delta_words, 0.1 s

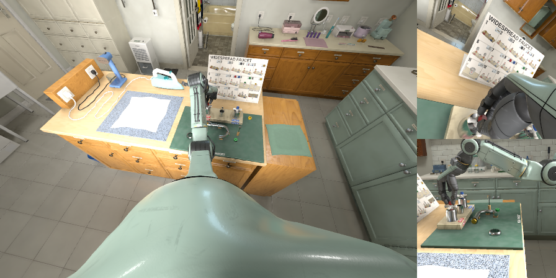R -4 628 711, 0 100 0, 55 0 83, 8, tips 19 39 149, 31 66 150, 8 67 150, -13 52 68. Camera 762, 0 83 56, 100 0 0

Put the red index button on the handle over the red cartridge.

R down 1 close 8t500502499i500498500m500499500r500500500
